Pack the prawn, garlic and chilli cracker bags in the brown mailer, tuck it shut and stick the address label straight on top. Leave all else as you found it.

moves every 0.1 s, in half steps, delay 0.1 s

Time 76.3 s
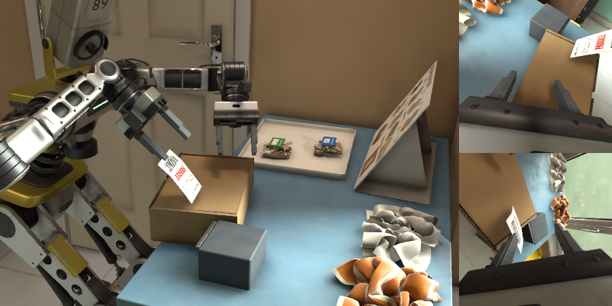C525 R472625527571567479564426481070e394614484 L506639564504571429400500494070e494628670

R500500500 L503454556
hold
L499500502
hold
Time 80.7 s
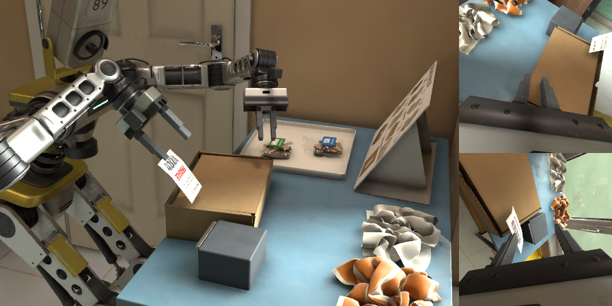C525 R472625527571567479564426481070e394614484 L524639572503571430400500495020e494628671

R533502536500498500460 L490500499500502500500
R563504566497496501460e591472531 L482500498
R579504582496496501478 L478502497500502500500
R579504582496496501500 L478502497500504500500
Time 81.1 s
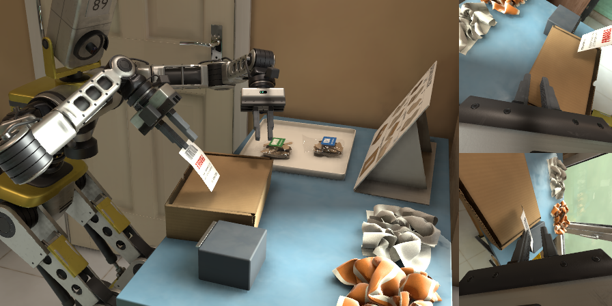C525 R483626539571567479565426484009e410610490 L521639572503571430400500496020e494629671

R574518570497496501500 L476500496
R565532554498496499500 L476500496500504500500
R538534531 L476500496500504500500
R513528511 L476500496500504500500
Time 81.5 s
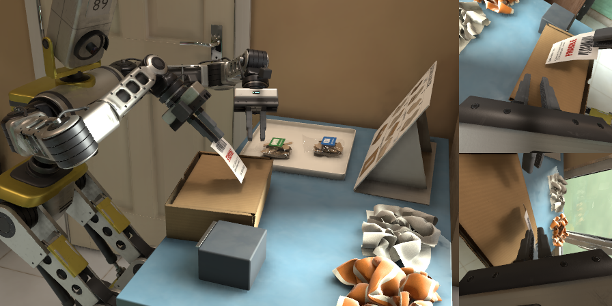C525 R496631551571567479566426486009e425609499 L516639571501571430400500499020e494629672

R502524501 L476500496500504500500
R498524499 L476500496
R491526501499500497500 L478500497499504502500
R484528503499500496500 L477502495
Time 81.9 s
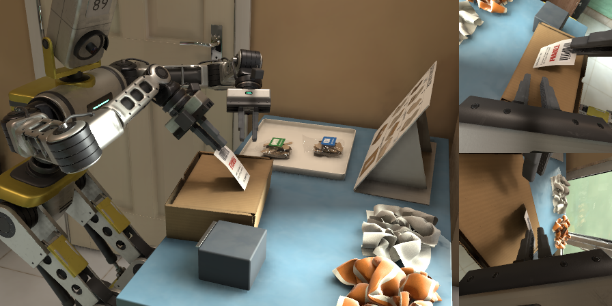C525 R495636551572566479565425487009e425612498 L511639570499571430400500502020e494629673

R480534504498500493500 L480510477500502500500
R478538503498500493500 L482520457
R478542503499500491500 L481530441
R480544504499500491500 L478536436
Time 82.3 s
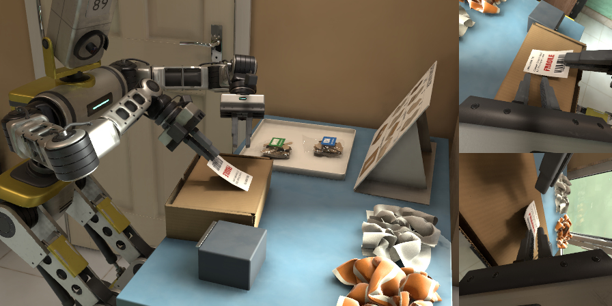C525 R491644552576562479561421487009e424617496 L507643562498571430400500503020e494630667

R484540503497500491500 L478542436
R491530501499500491500 L479546441e500512454
R496520501499500496500 L484546453e499512464
R497512501 L488542467e498512479
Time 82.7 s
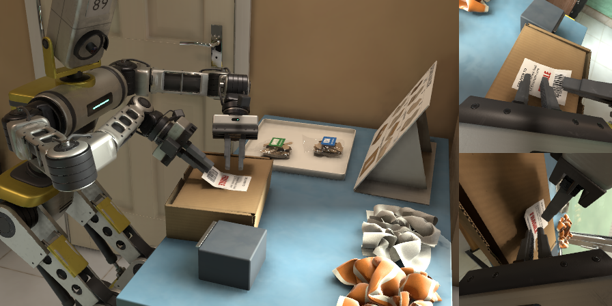C525 R489651552579557478556418488009e424621495 L502652550498571430400500503020e495633657

L493536481e498518487
L498528493e499514497
L501524498
R500502500
